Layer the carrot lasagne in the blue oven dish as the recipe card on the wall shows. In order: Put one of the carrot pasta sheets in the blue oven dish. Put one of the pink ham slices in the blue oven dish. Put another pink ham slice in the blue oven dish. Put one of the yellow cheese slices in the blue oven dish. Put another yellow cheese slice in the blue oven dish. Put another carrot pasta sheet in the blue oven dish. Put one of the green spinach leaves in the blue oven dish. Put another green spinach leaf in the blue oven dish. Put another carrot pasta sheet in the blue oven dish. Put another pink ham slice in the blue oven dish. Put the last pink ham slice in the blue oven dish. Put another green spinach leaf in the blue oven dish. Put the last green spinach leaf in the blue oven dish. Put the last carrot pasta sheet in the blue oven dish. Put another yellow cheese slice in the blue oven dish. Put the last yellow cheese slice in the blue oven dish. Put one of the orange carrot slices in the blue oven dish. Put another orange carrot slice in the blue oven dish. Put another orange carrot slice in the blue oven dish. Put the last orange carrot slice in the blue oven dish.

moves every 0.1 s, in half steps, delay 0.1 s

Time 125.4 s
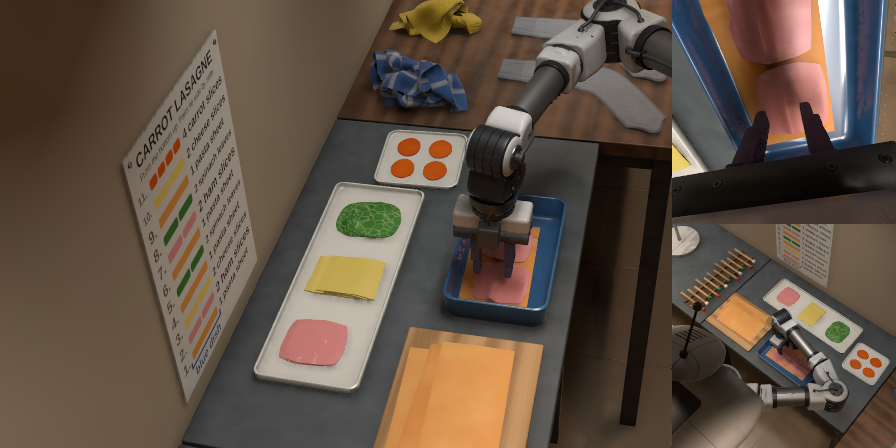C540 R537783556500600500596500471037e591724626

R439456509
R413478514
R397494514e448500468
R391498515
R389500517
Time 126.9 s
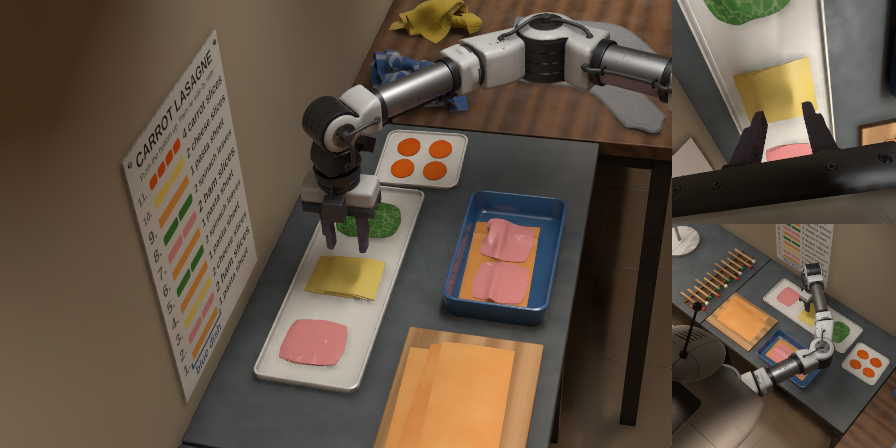C540 R481774565500600500596500471041e561716603

R498526498500498500500
R496550498
R498566498500496500500
R500564498500496500500
R500552498
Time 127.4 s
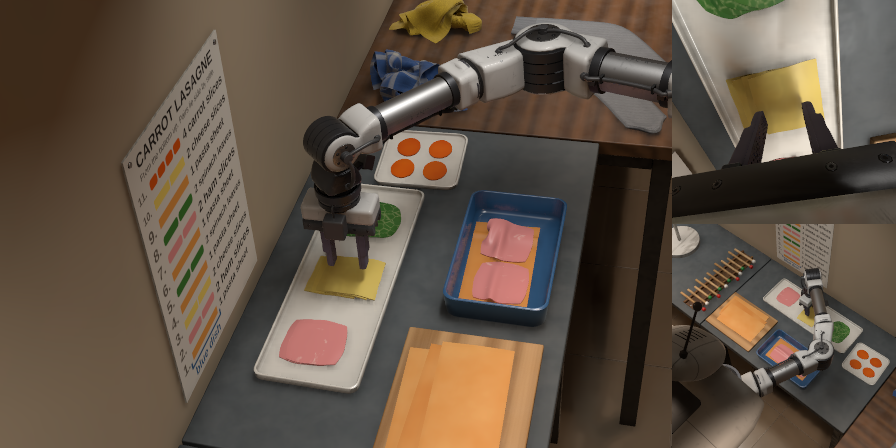C540 R480785565500600500596500473041e561722602

R500536498
R500518500
hold
R500510500
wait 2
R500508500
R500506500
hold
R500506500500500498490
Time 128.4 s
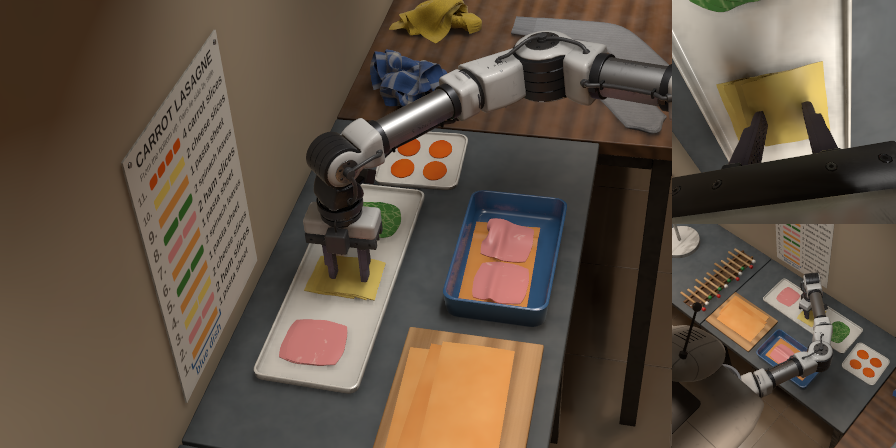C540 R480789565500600500596500474041e561724602

R500506500500500498490
R500506500500500500490
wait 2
R502506500500500498490
R502506500500500498490
R502506500500500498490
hold
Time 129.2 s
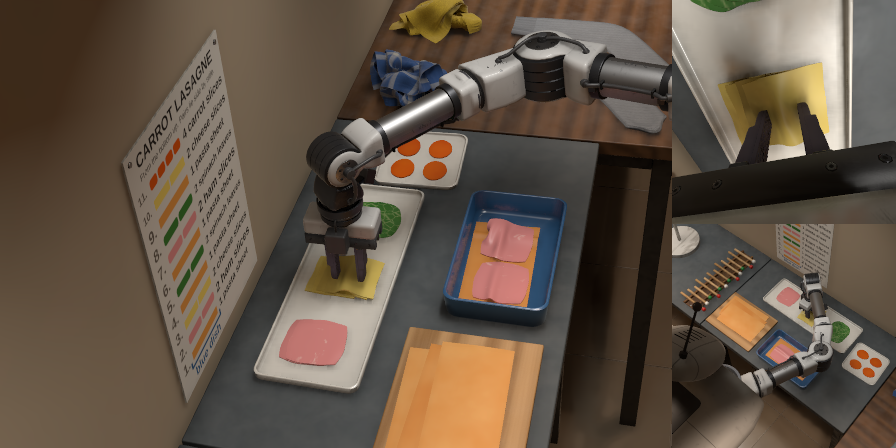C540 R480789565499600500596501474031e561724602

hold
R502506500500500498490
R502506500500500498490
R500506498500500498494
R500506498500500498494
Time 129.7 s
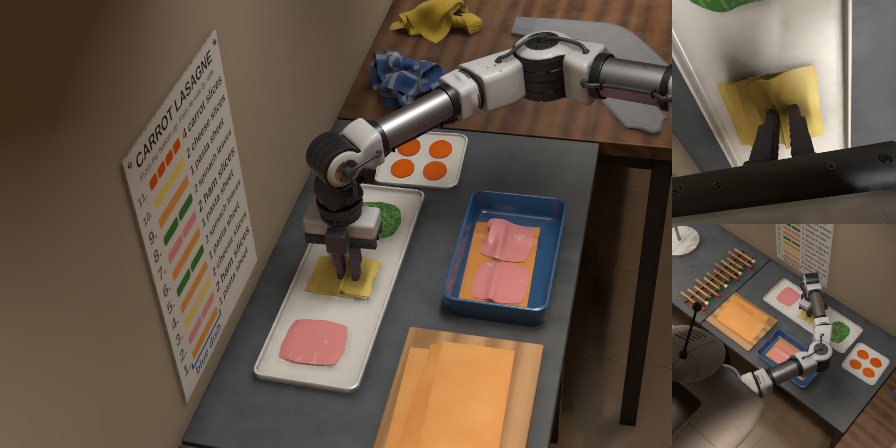C540 R480789565500600500596500474013e561724602

R502506500500500500494
R502506500
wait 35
R502502500
R502498500
hold
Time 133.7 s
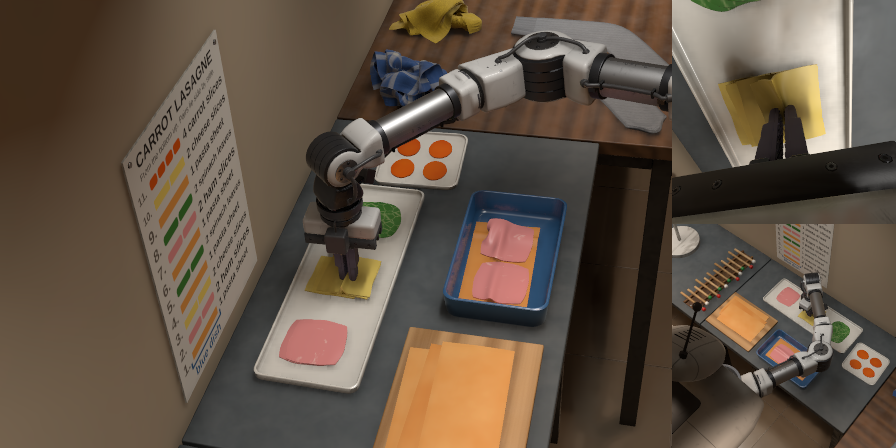C540 R480789565499600500596501474005e561724602

hold
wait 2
R508472497e503492506
R520444496e512484517
R538422499e526470533
R557422503
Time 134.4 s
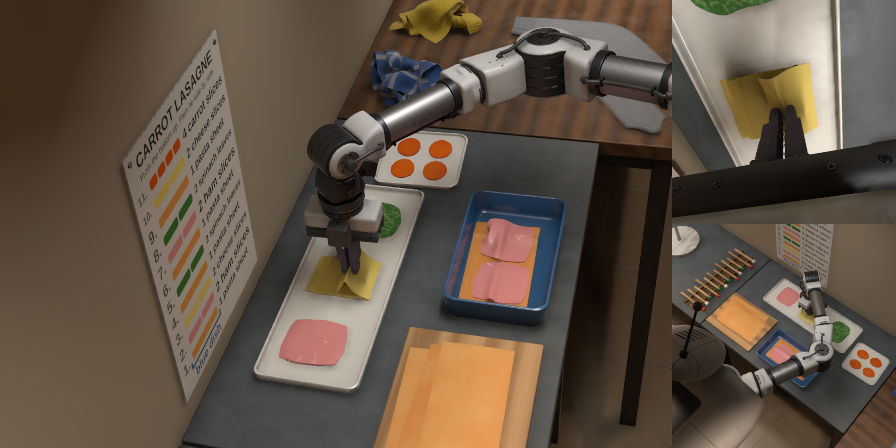C540 R482783564500600500596500474004e562722604

R580442513
R599468520500502500500
R610488527
R614496529
R614500529
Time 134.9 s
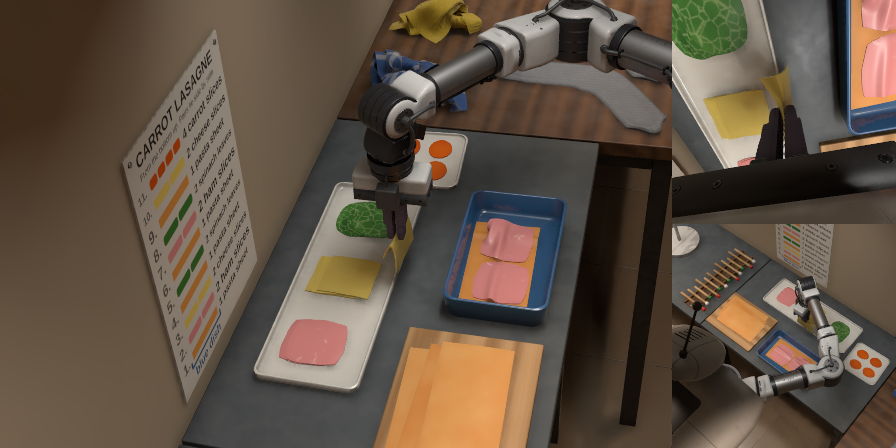C540 R503771567499600500596501473004e577716618

R614502529500502498500
R614504529
R612508527e598512541
R608518523498502498500
R597528521
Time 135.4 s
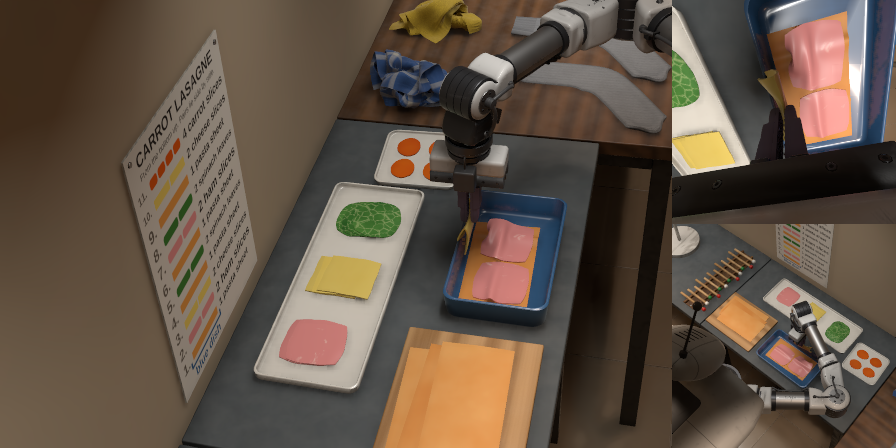C540 R536772574499600500596501472004e606719632

R576526515
R554520510
R529512505
hold
hold
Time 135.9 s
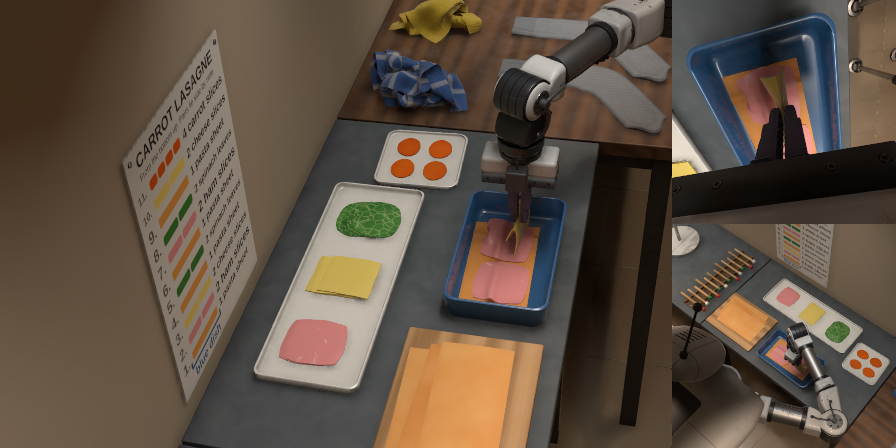C540 R550777577500600500596500471004e618721635

hold
hold
hold
R496510500
R492522501
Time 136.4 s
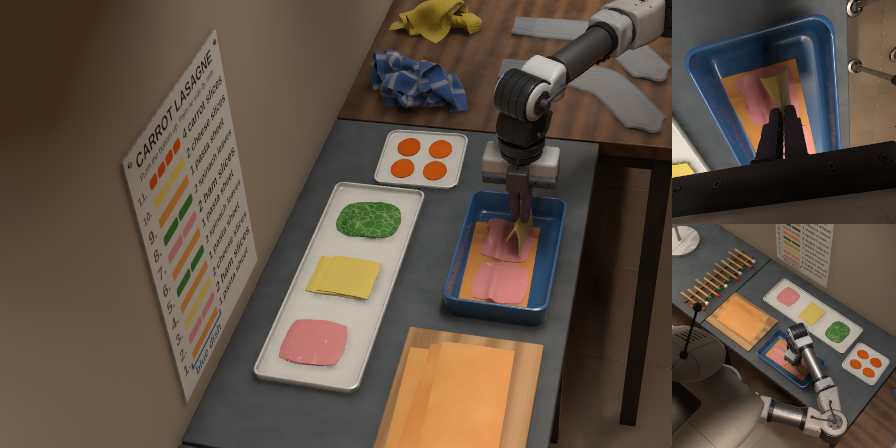C540 R550777577500600500596500471004e618721635

R476524505
R463518508
R459516509
R467518508
R486520504
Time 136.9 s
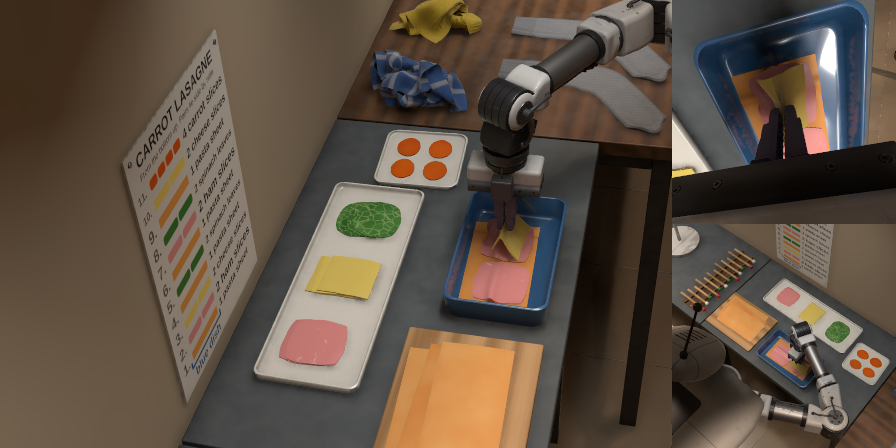C540 R544782578500600499596499471004e613723634

R506522499e508518499
R517520494
R519518494
R512520497
R502522502502500500538
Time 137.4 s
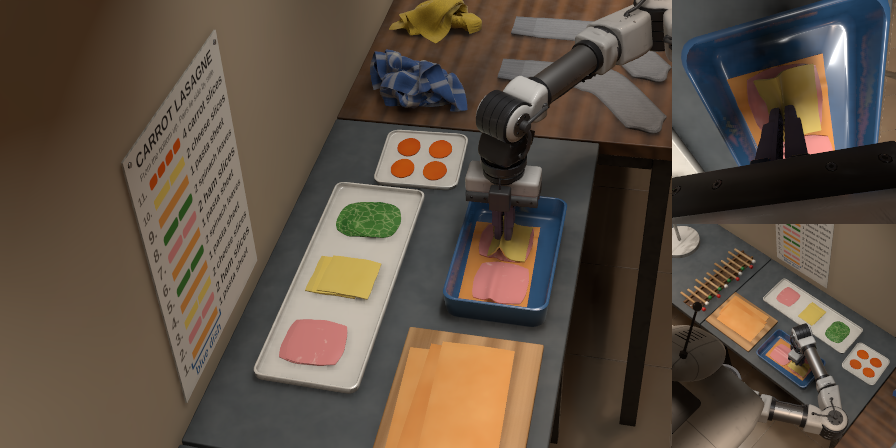C540 R544787578500600499596500471004e614726634

R498516502
hold
hold
hold
hold
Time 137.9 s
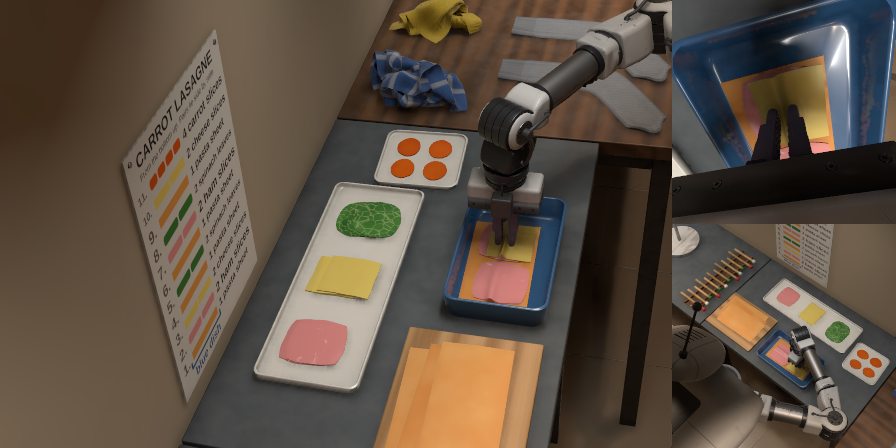C540 R545790578500600500596500471017e614727633

hold
hold
hold
hold
R498474500
R496444500500500500497
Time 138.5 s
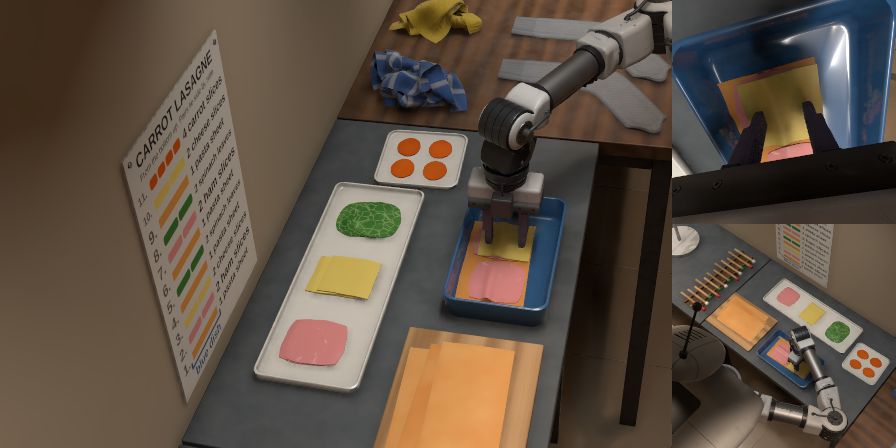C540 R545789578500600500596500471042e614727633

R486428498
R469436494
R438460487
R413482480e417494476
R398494476500498500500e407504467
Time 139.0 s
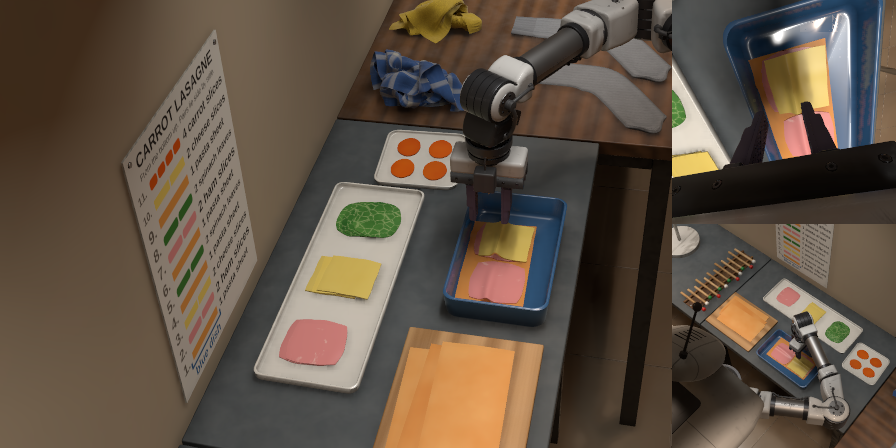C540 R533775576500600500596500471039e603719631

R394498476
R390498477
R390500477500498500503
R390500477
R390500477
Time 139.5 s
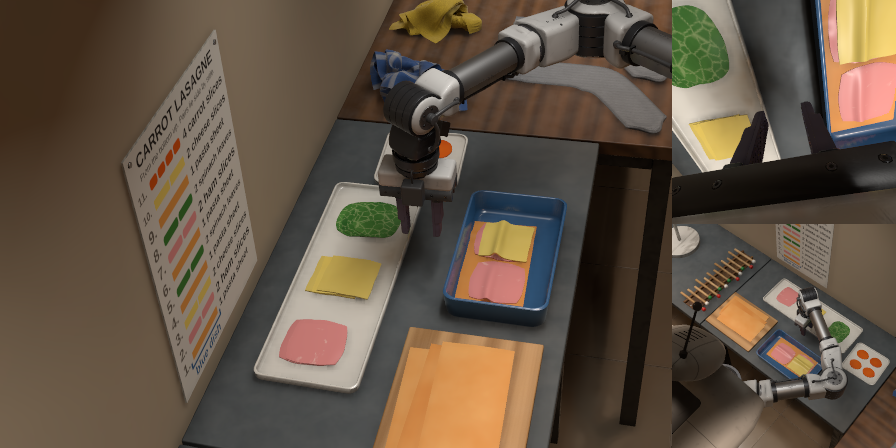C540 R505775570501600500596499473039e579718619

R390498477
R394498476500498502500
R407500481
R426500485
R457500493
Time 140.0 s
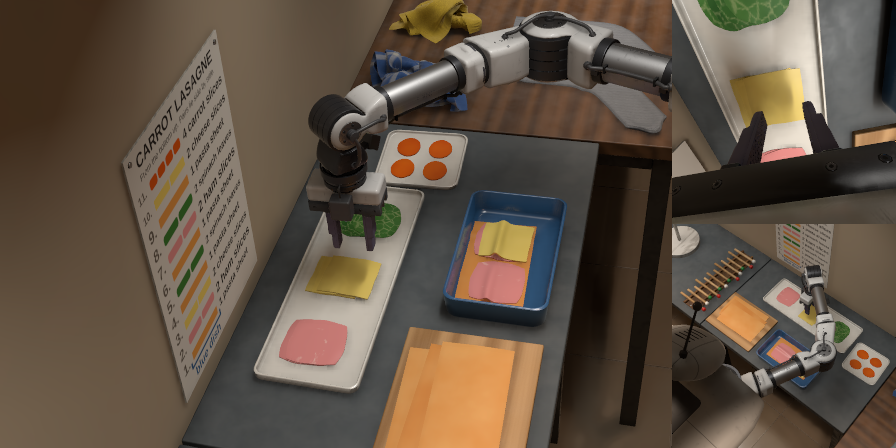C540 R482774566501600500597499474042e563717605

R484500498
R496500502
hold
R500500502
R500504502
R502526502500502500500
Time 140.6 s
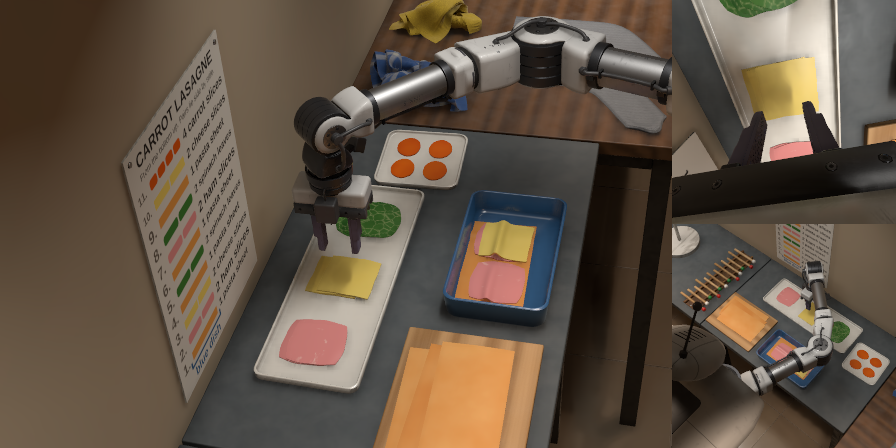C540 R478774565500600500597500474042e559717601

R502550500500504500500
R504566500500504500500
R502564498500504500500
R502552500
R500536500500502500500
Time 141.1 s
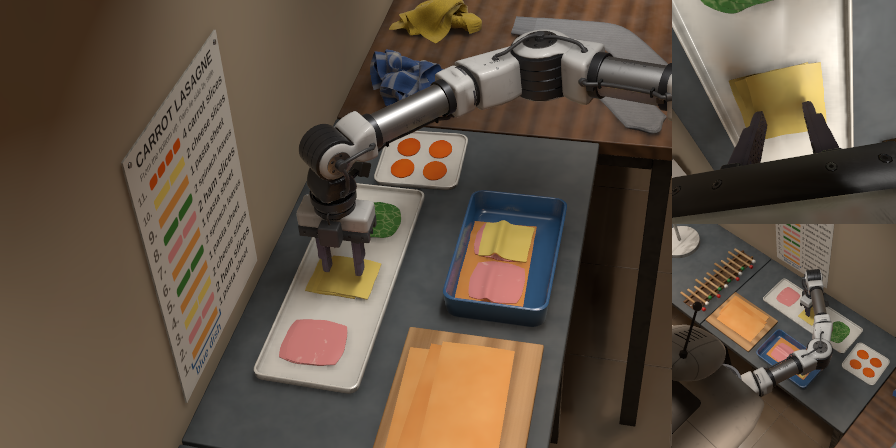C540 R478788565500600500596500471042e560723600

R500518500
hold
R500508500500500500497
hold
hold
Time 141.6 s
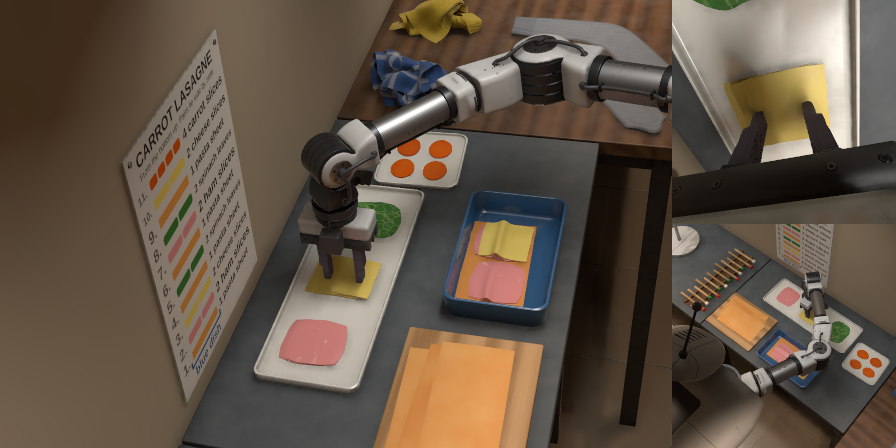C540 R478789565499600500596501470042e560724601

R500508500500500498496
hold
R502508500500500498503
hold
hold
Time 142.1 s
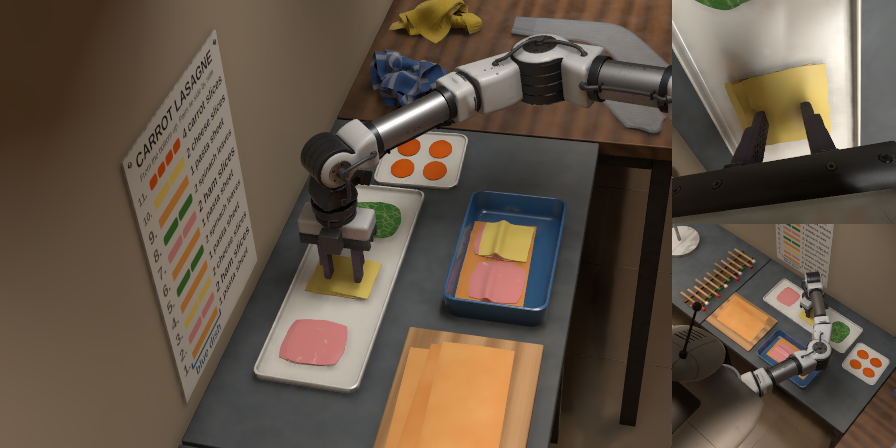C540 R478789565499600500595501470040e560724600

hold
R502508500500500498490
R502508500500500498490
R500508500500500498490
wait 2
R504508500500498498490
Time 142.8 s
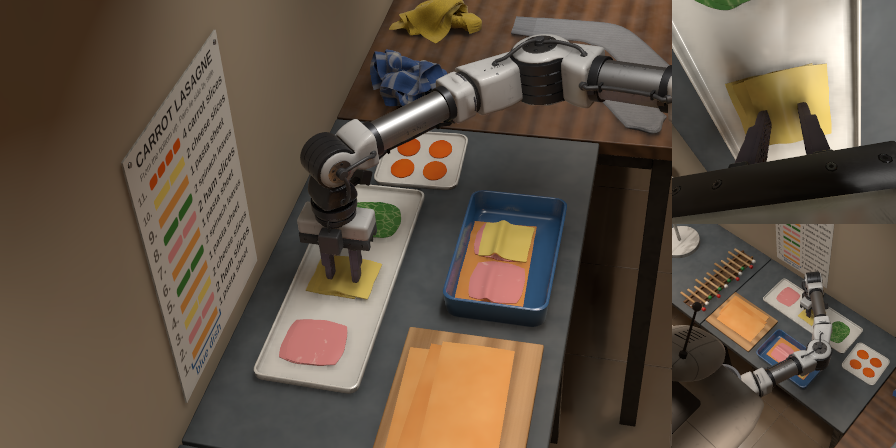C540 R478789565499600500595500470032e560724600

R504508500500498498490
R502508500500500498490
hold
R504508500500500498490
R504508500500500498490
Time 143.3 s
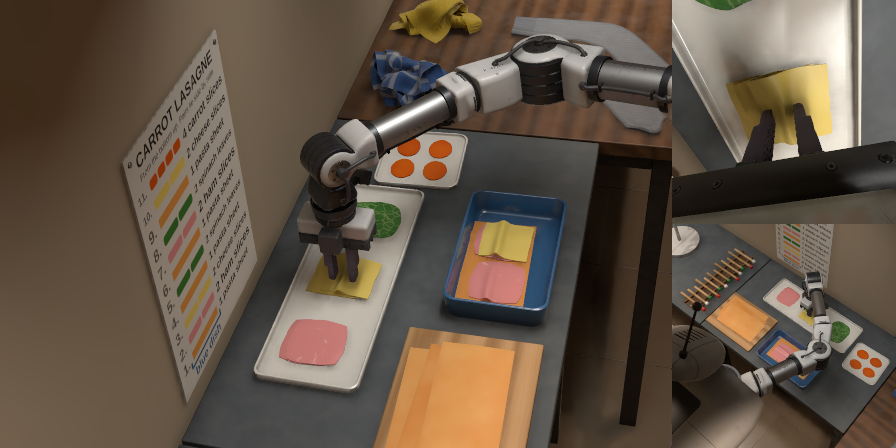C540 R478789565499600500595500470022e560724600

R502508500500500498490
R502508500500500498491
R502508498500500498494
R502508498500500498495
hold
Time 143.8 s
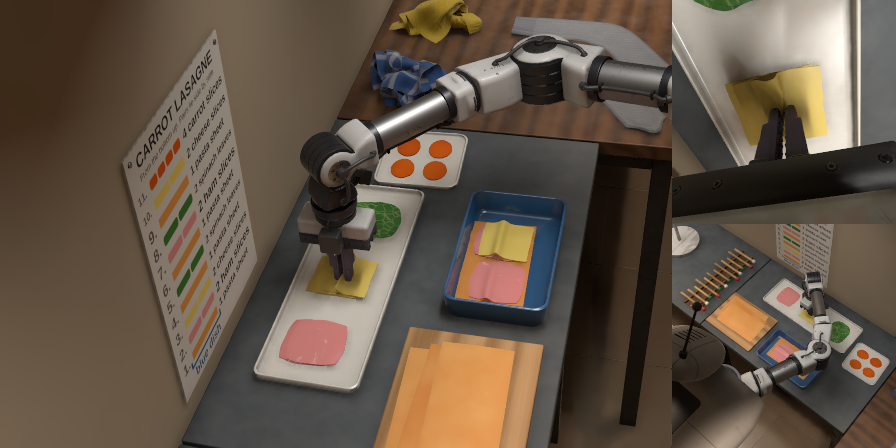C540 R478789565500600500595500470004e560724600

R502508500500498500500
hold
hold
R502508500500500498490
hold
hold
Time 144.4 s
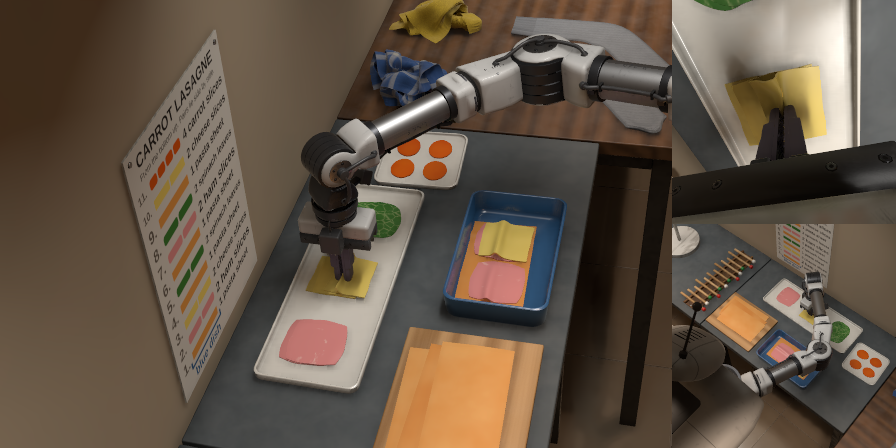C540 R478789565500600500596500470004e560724601

R502506498
R502502498
R502500500
R500498500
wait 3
R508476497e505496507
R517450494
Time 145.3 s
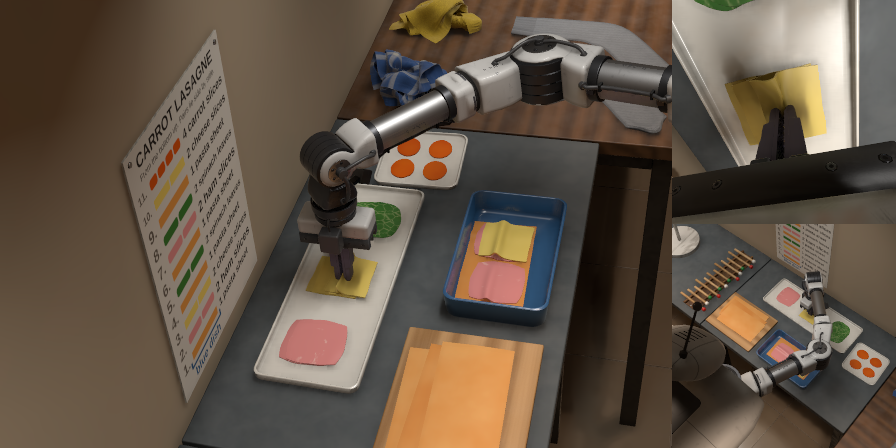C540 R478789565500600500596500471004e560724600

R533426492
R549420490500500500500
R573438489
R591460487
R601482486
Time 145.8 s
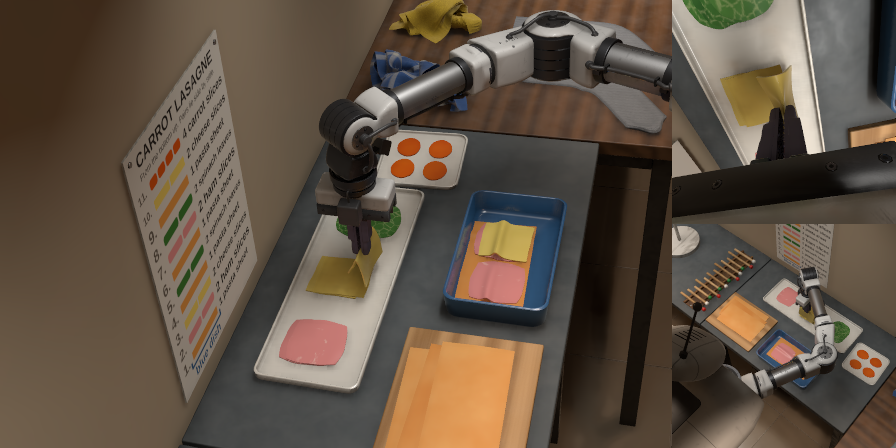C540 R489773563499600500596501471004e566717608

R605494485
R609500485500500500500e553510542
R609502485
R607504485
R605510485
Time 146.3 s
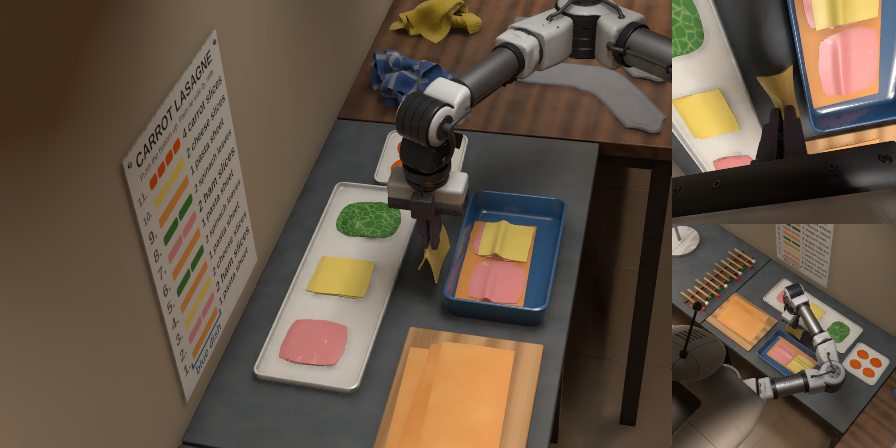C540 R519771558499600500596501471004e583718622

R597520484
R587528486
R567528490
R547522492
R524512495
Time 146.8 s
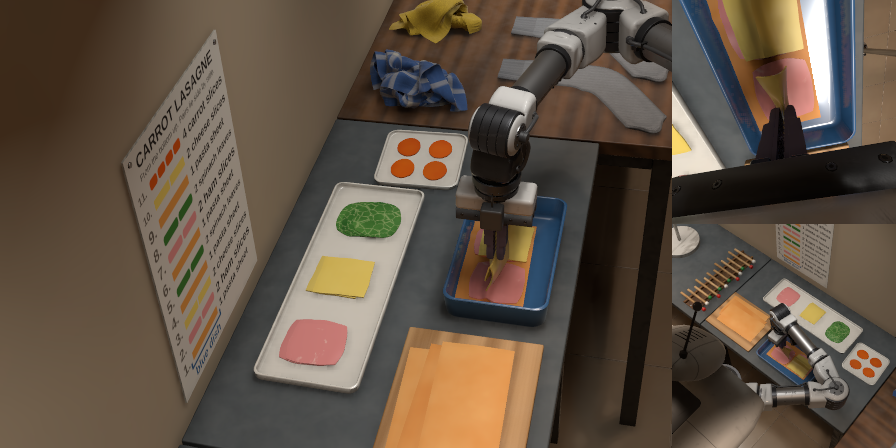C540 R539776555500600500596500471004e592720627

hold
hold
hold
R500500500
hold
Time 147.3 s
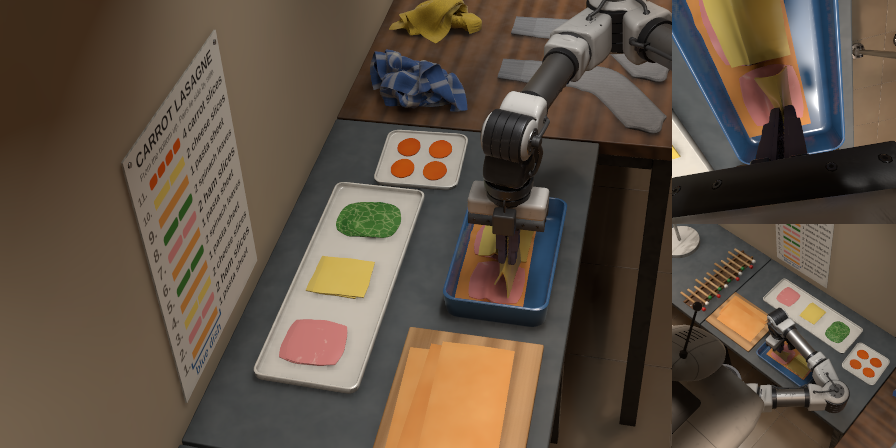C540 R542778554500600500596500471004e593721627

R498506500
R496518502e502516500
R486522504
R471520510
R461516511
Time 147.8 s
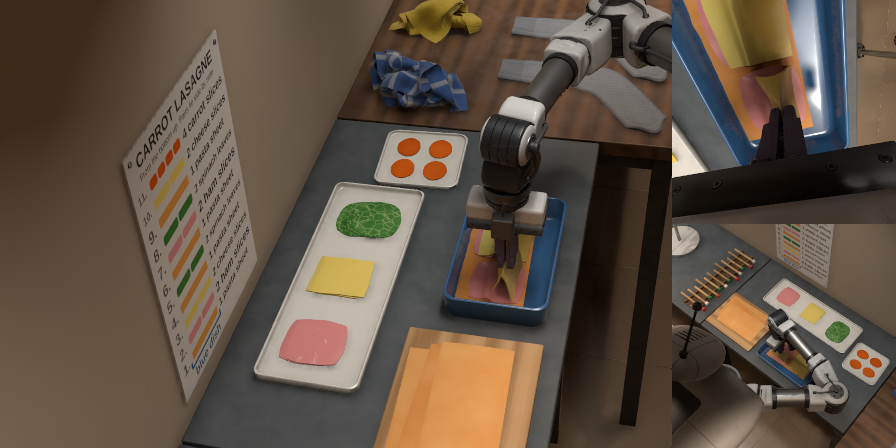C540 R541780555500600500596500471004e593723627

R463518510
R477520507
R496522502
R512520497
R521518493
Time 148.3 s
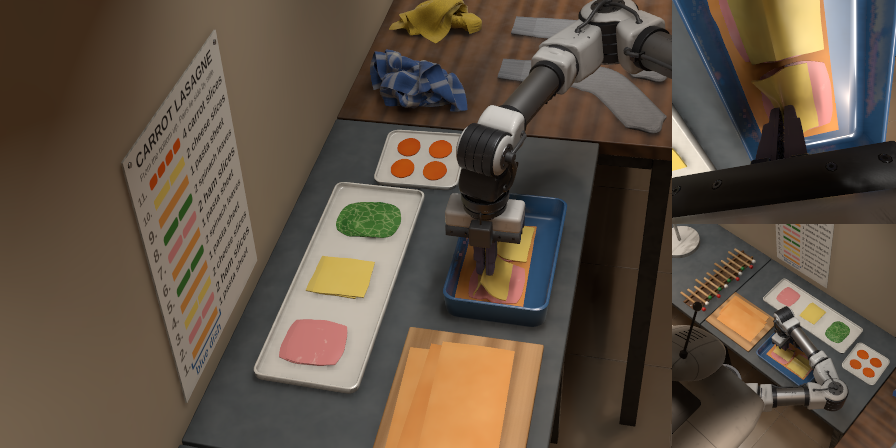C540 R535786557500600500596500471004e591725626

R515518494
R506520499500498500500
R500518500500498500538
hold
R498504500
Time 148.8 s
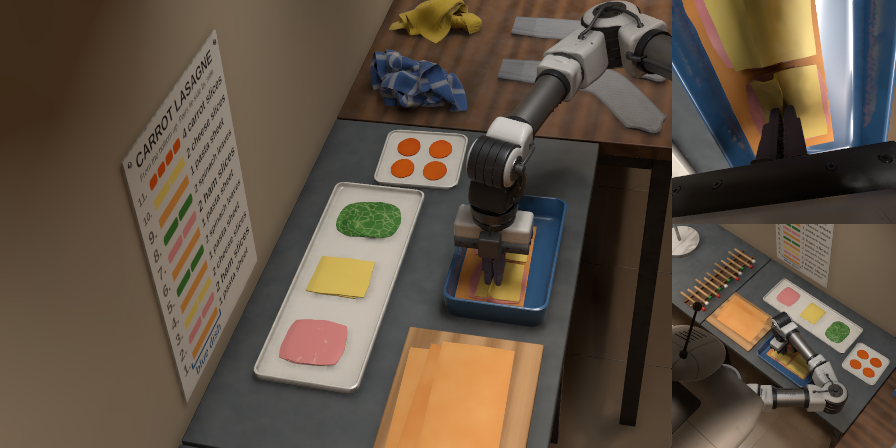C540 R537790556500600500596500471004e592727626

hold
hold
hold
hold
hold
R500480500500496500500
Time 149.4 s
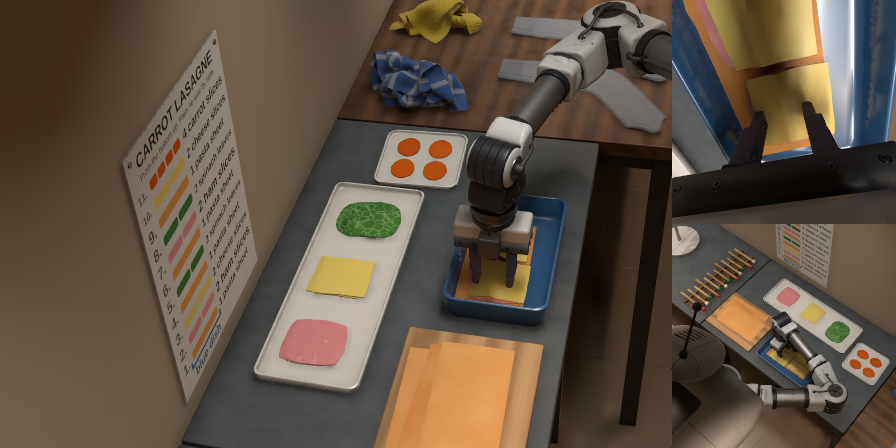C540 R537790556500600500596500471041e592727626

R500456500500490500490e498480502
R498446498500478500490e496476502
R498450496500468498500
R496458486500462498500
R493464477500460498500
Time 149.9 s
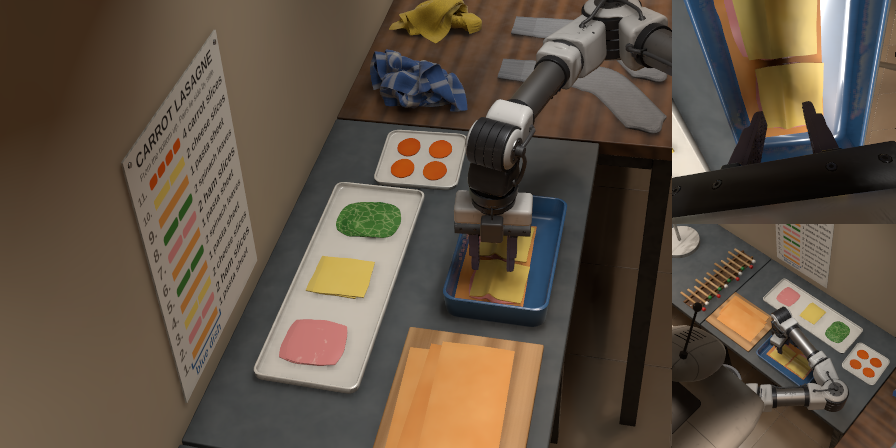C540 R537780555500600500599500485038e591722626

R492474467500460500500
R489482461500460500500
R491490457500460500500
R491494457500460500500
R491494457500460500500
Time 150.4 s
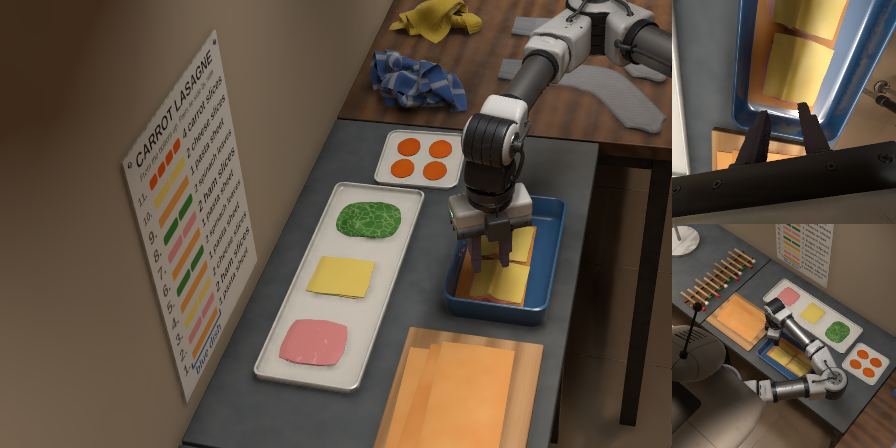C540 R535774547500600500598500521032e583718622

R489494457498460498500
R489494457498462498500e464504472
R489494457500462500500e464506470
R491494455500460500500e464500470
R491494455500460500500
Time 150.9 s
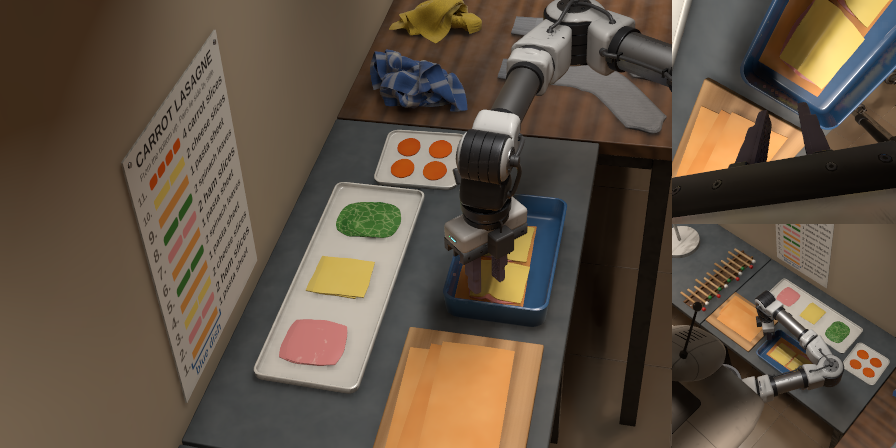C540 R532773536500600500585500553032e573718615

R491494457500460500500
R489494457500460500500
R489494457500462500500
R491494457500462500500
R491494457500460500500
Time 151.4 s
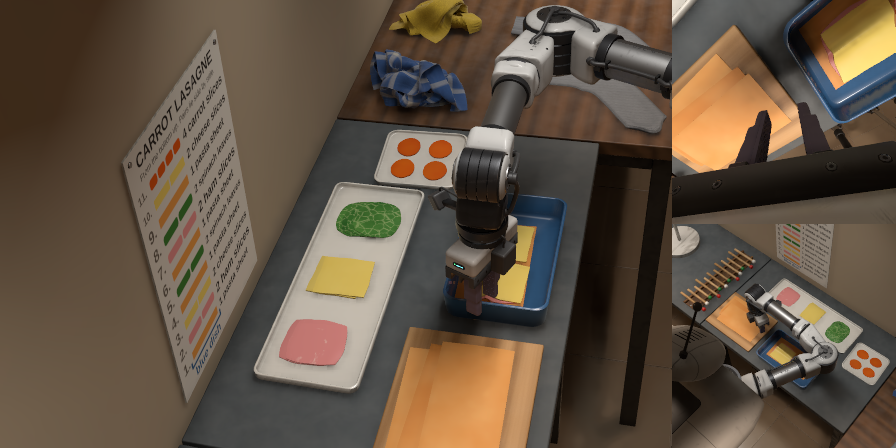C540 R529771524500600500558500582032e563715605

R489496457498460498500
R489494457498462498500
R491494459500464500500
R495496472500476500500
hold
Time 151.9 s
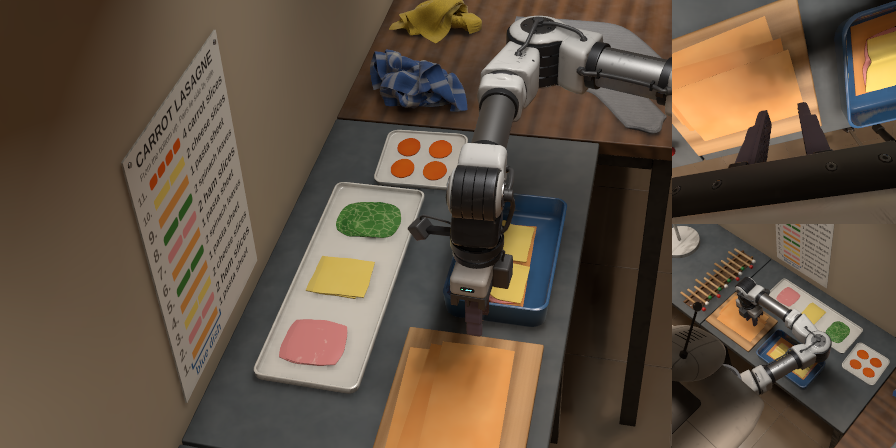C540 R526769514500600500530500595032e557715598

hold
hold
R500530504
R499560506e504536503
R499578506
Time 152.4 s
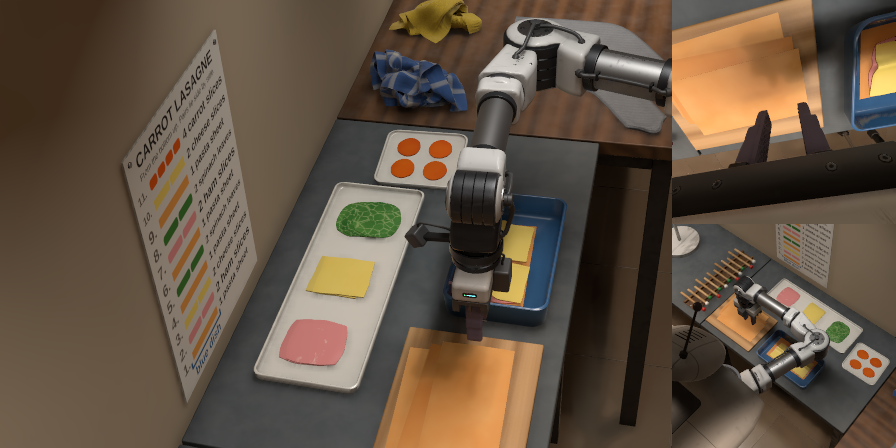C540 R526771513500600500526500597032e556715597

R500576504
R500560502
R500540500
R500520500
R500508500
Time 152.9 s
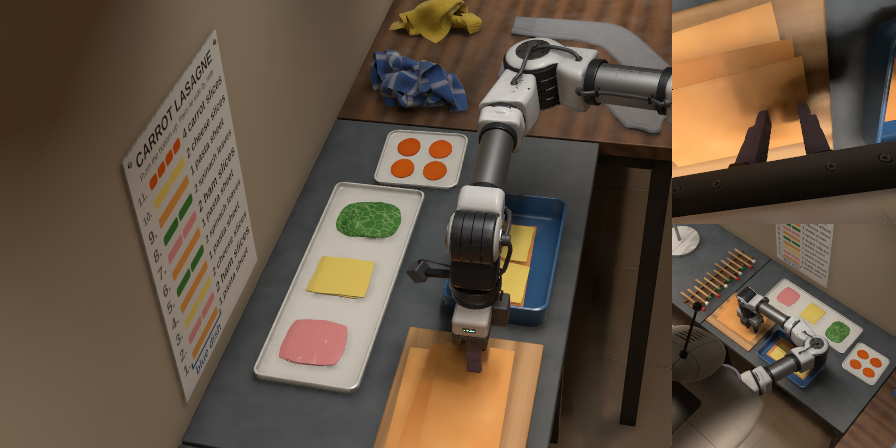C540 R526787514501600500526500597032e557724597

hold
R500506500502500500500
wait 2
R500504500502500500490
R500504500502500500490
R500504500500500500490
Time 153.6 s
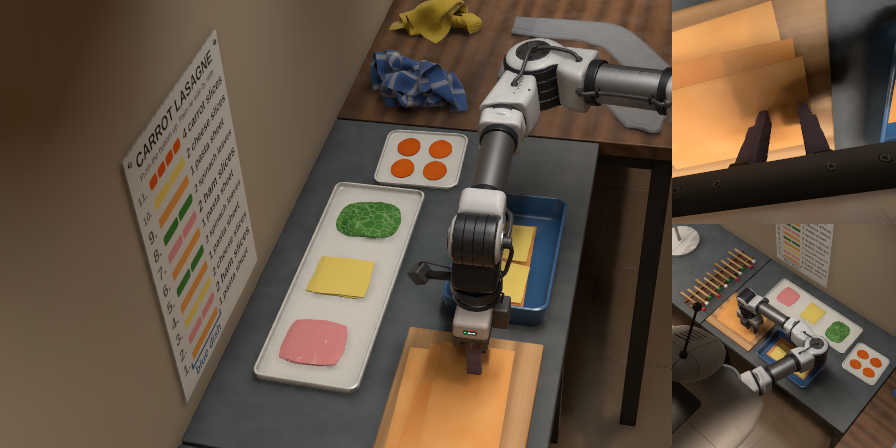C540 R526788514500600500526500597031e557724597

hold
hold
hold
R500504502502500498490
R500504502502500498490
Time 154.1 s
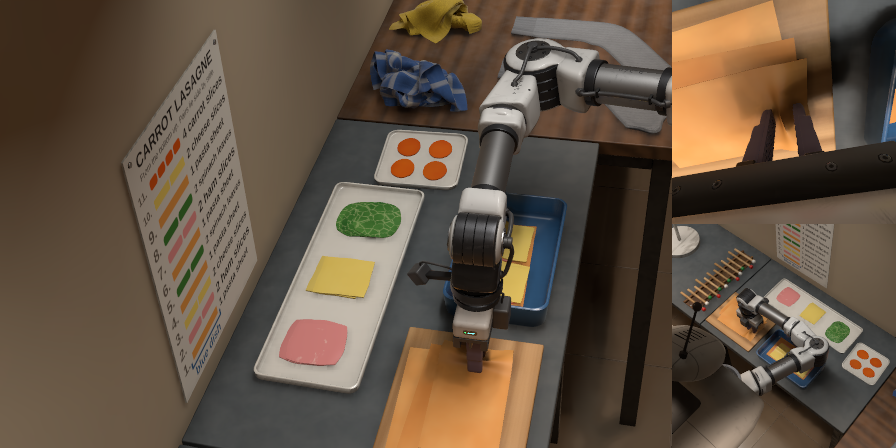C540 R526788513499600499526501597022e557724597

R500504502502500500490
hold
R500504502502500500494
R500504502500500500494
R500504502500500500494
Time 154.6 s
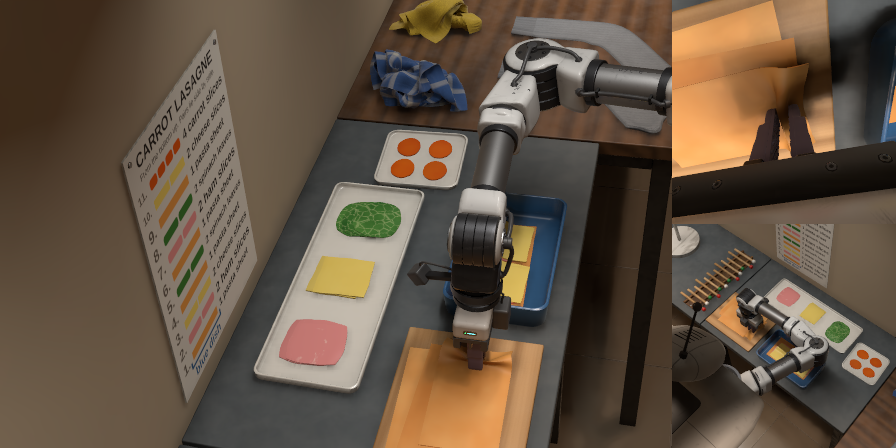C540 R526788513500600500526500597012e557724597

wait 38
R500500500
R500498500
hold
R500498500500500500495
hold
hold
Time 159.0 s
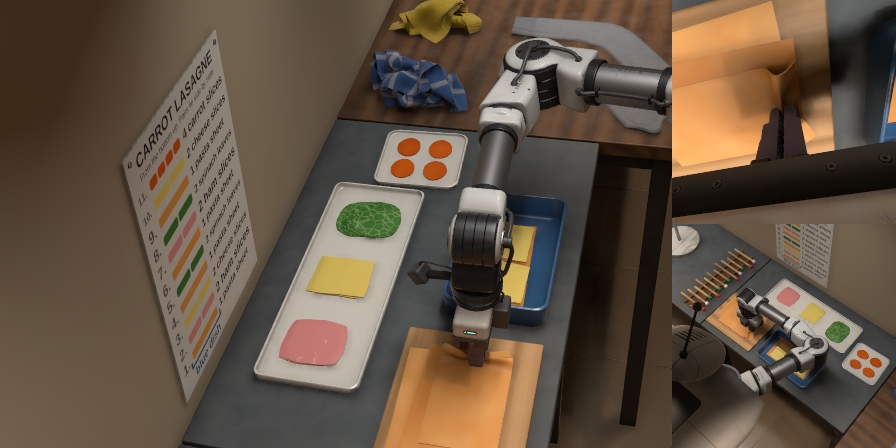C540 R526787514500600500526500597003e557724597

hold
hold
R500496500
R500476500
R500450500
R500422500
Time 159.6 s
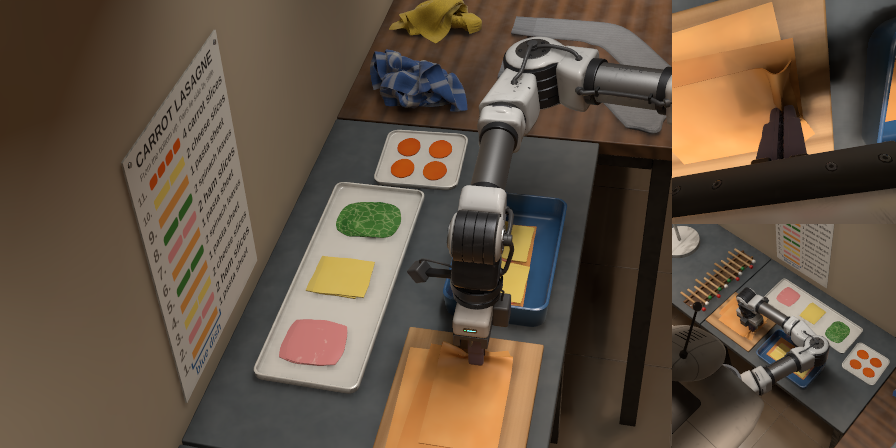C540 R526786514500600500526501597003e557723597

R500404500e496458497
R500394500
R500394502500500498500
R501394506
R502396514e511430509
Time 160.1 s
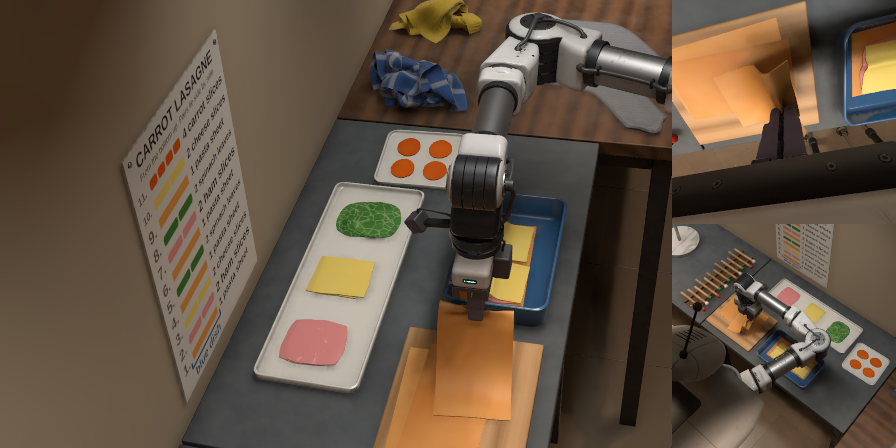C540 R526762514500600500526500597003e557711597

R508408535e527422523
R515424557500502500500e543440543
R522452580500504500500e558470562
R525474592e575466572
R525490594500502498500e579472569
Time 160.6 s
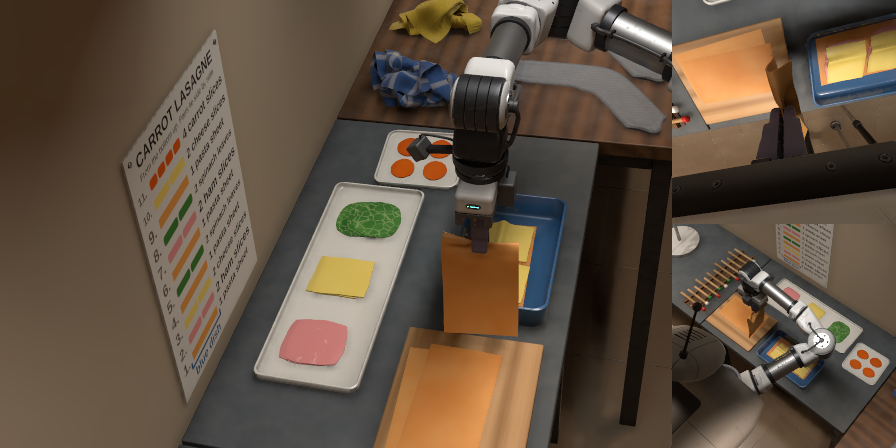C540 R529741525499600500527500596003e565697605

R522496586
R518500568500502500500
R512502549
R507500525502502500500
hold
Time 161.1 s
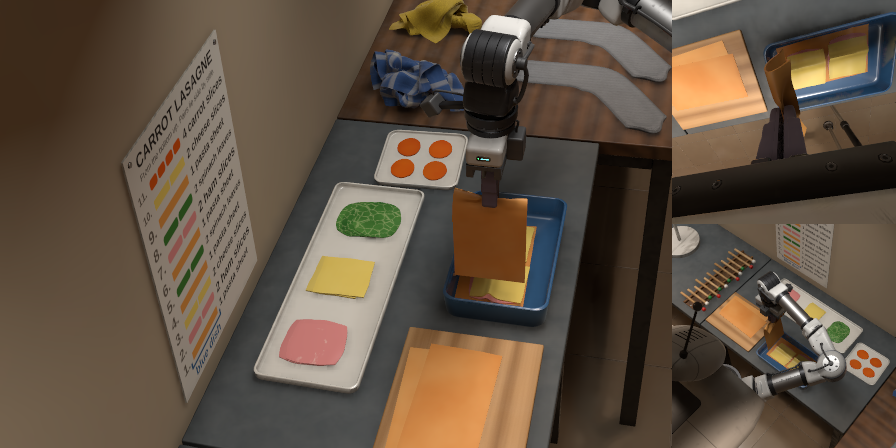C540 R535740544499600499528501596003e582694619

hold
hold
hold
hold
R500526500
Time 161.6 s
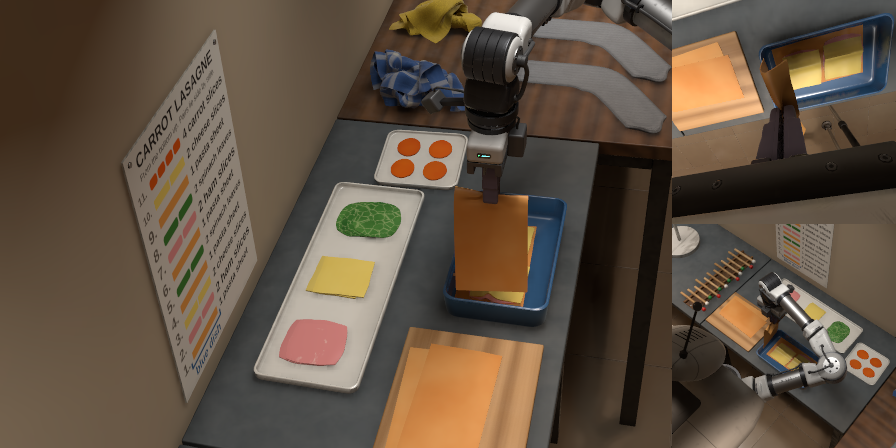C540 R535740545500600500529500596003e582694620

R500550500
R501558506
R504548516
R510540535
R517534556
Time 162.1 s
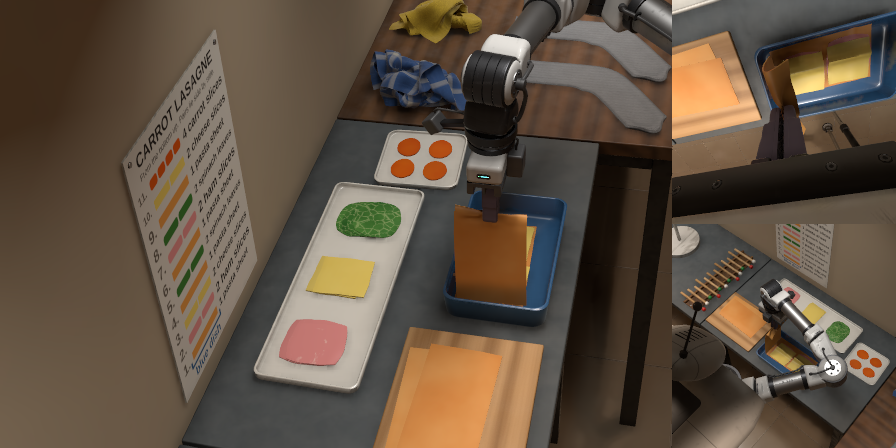C540 R535750546500600500529500596003e583699621

R521534572
R524540580
R524548580
R521554578
R521560574
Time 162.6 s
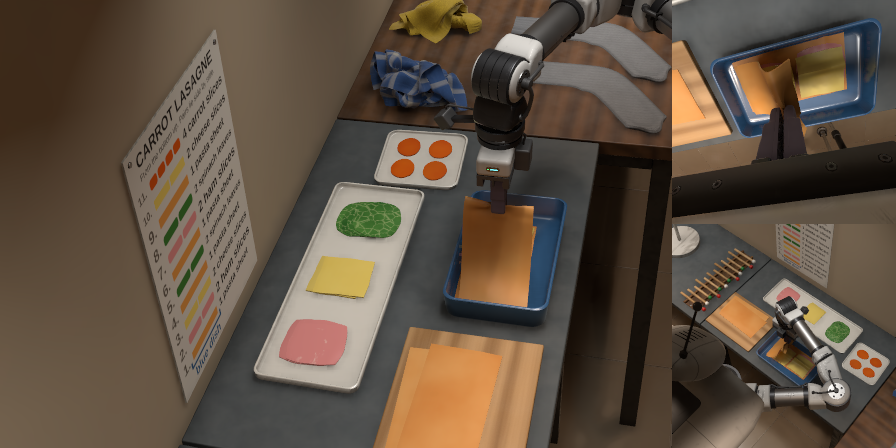C540 R541760564500600500529500596003e600706630

R521562572
R520566566
R519568560
R515562544500500498500
R510554531
